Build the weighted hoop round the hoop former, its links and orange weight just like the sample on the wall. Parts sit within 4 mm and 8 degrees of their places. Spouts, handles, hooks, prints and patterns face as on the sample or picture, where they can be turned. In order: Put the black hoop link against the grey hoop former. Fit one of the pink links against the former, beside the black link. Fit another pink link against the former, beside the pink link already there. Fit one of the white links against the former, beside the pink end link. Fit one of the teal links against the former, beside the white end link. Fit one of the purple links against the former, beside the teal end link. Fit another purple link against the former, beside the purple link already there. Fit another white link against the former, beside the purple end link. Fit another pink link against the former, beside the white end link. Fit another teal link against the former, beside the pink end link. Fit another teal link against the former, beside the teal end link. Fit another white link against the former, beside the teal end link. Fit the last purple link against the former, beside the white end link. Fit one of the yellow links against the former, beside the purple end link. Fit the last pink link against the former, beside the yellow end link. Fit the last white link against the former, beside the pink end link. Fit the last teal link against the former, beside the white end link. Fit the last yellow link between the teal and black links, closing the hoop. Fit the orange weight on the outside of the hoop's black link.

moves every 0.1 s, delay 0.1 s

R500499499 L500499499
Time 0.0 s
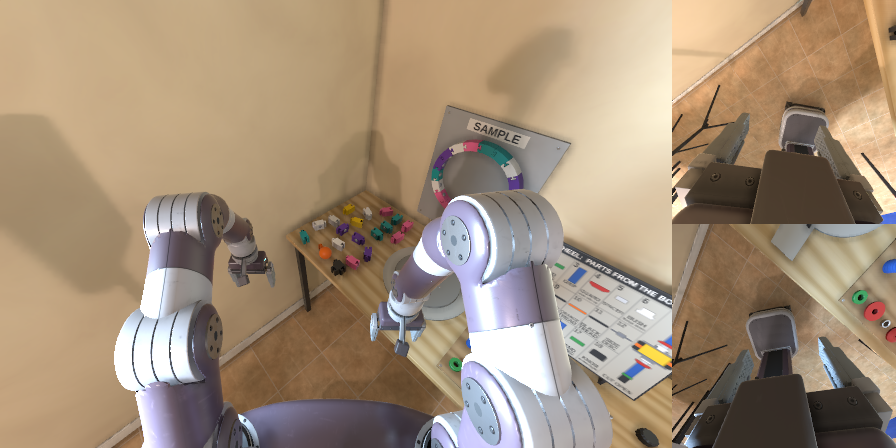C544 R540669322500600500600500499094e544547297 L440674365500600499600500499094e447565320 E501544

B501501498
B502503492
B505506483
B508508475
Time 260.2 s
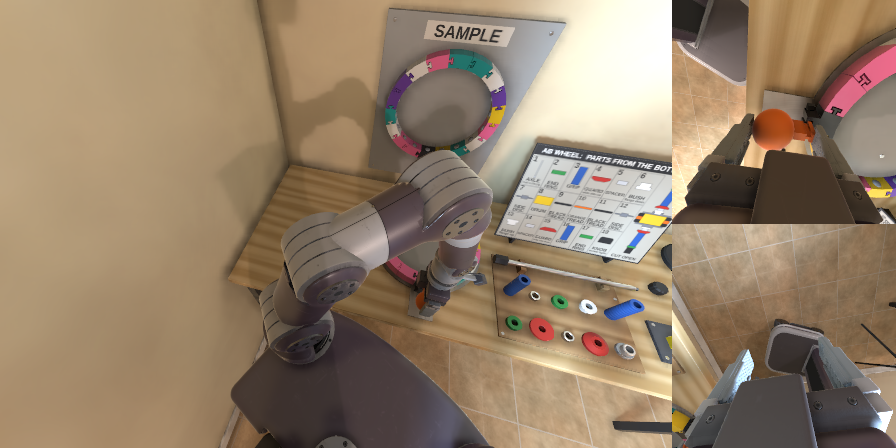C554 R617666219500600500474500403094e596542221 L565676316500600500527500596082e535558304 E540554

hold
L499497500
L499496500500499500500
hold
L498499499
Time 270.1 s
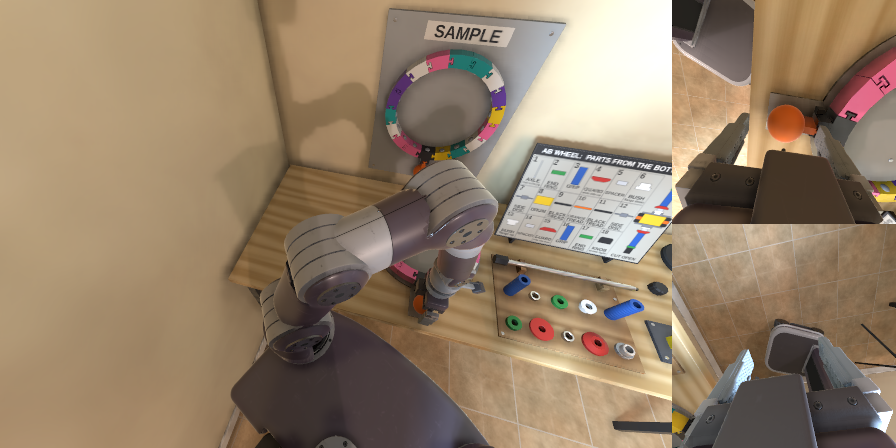C554 R617666219500600500474500403094e596542221 L565681313501600502526498596094e537561303 E540554

L497507498
L497506498
L497505498
L497498497
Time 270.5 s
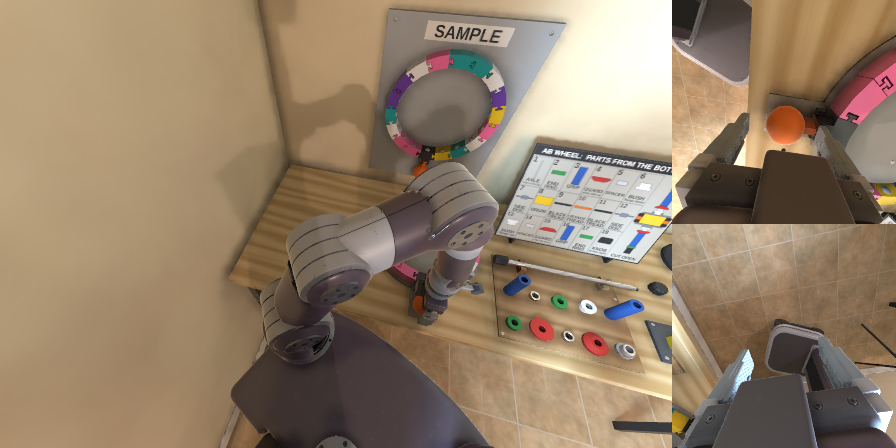C554 R617666220500600500474500403094e596542221 L565682313501600503526497596094e538561303 E540554

L498484498497503501500
L501453502498510501500
L501426507499519500500
L501415510500528500500
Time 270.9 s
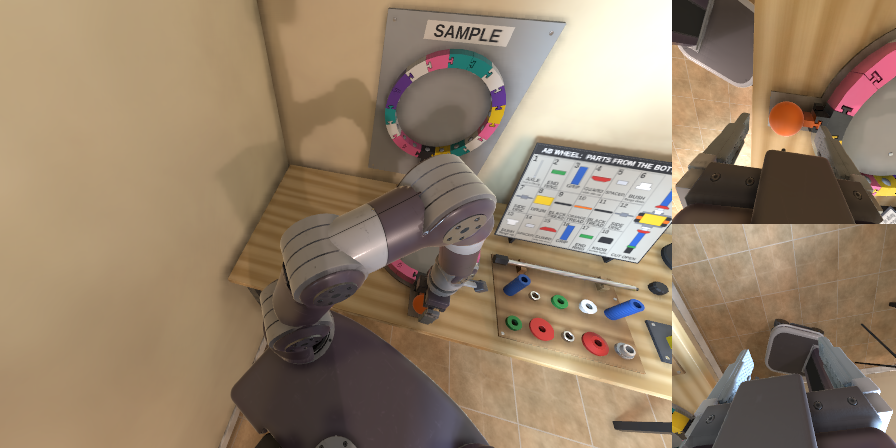C554 R617666219500600500474500403094e596542221 L565669313500600501536499593094e527550300 E540554

L502421511500532501500
L502446509500525501500
L501471506500516501500
L500489503500508501500
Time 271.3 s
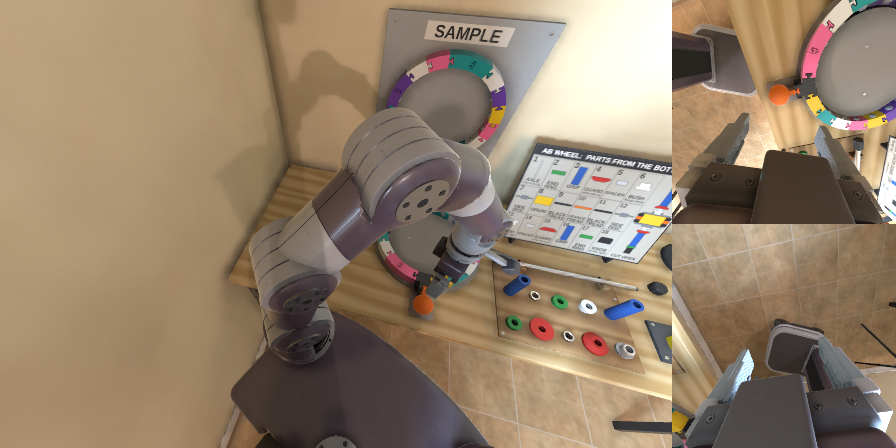C554 R617666220500600500474500403094e596542221 L566643317501600501566499575094e517540297 E540554

hold
L499499500
hold
hold
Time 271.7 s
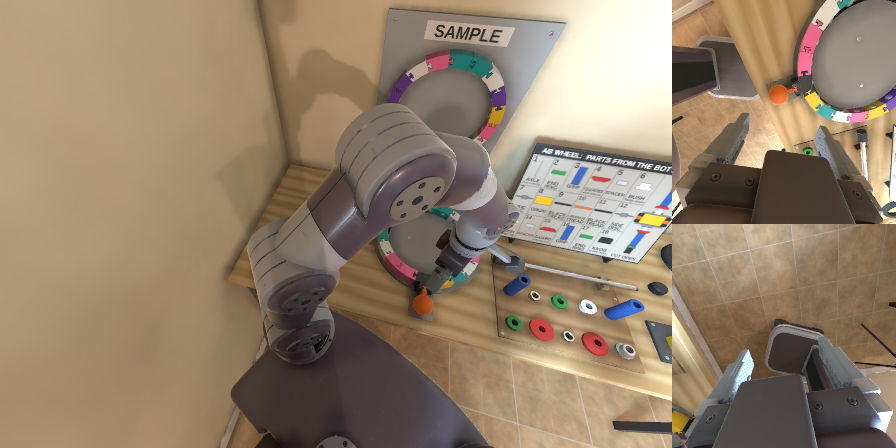C554 R617666219500600500474500403094e596542221 L566640317500600500571500570094e516540297 E540554

hold
hold
hold
hold
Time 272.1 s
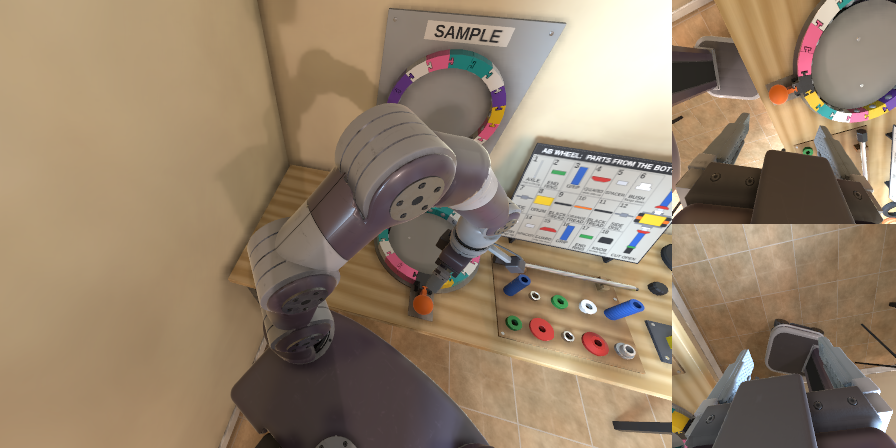C554 R617666219500600500474500403094e596542221 L566640317500600500571500570094e516540297 E540554

hold
hold
hold
hold
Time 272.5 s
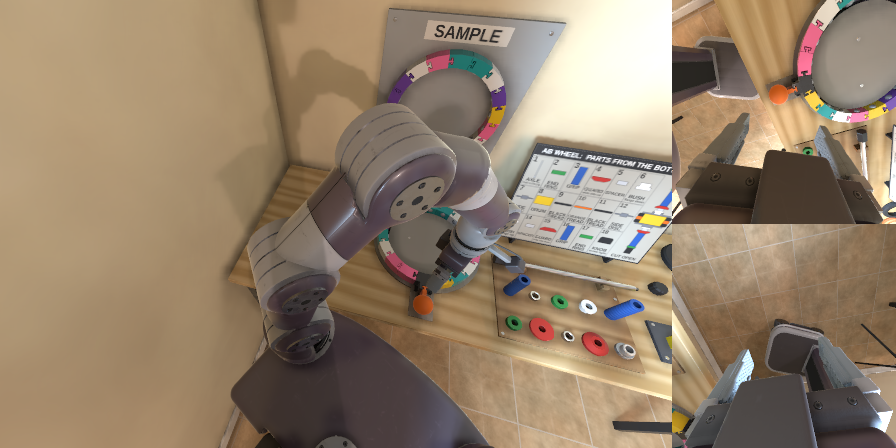C554 R617666219500600500474500403094e596542221 L566640317500600500571500570094e516540297 E540554

done
